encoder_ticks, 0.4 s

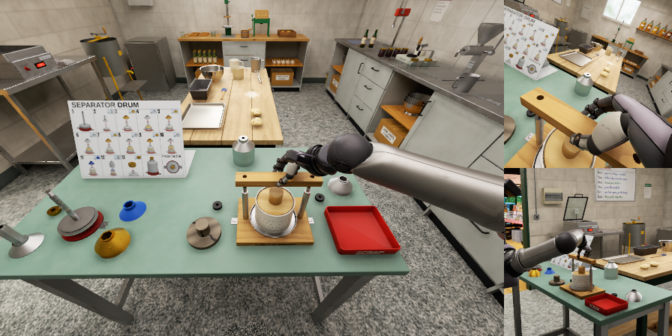R joints 130 55 64 116 -85 -46 69, 488 -41 205, -4 48 -88, 100 7 -1, 30, tips 13 18 105, 20 60 105, 4 60 105, -8 36 47. Torso joints 723. Base. Camera 127 11 554, 75 4 -66, 5 -100 0
3524,2677,2776,3369,1080,1530,2830,30,13,18,105,20,60,105,4,60,105,-8,36,47,723,0,0,2048

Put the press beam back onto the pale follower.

3503,2680,2747,3388,1032,1567,2855,15,17,56,88,18,39,98,4,40,97,-8,35,47,723,0,0,2048
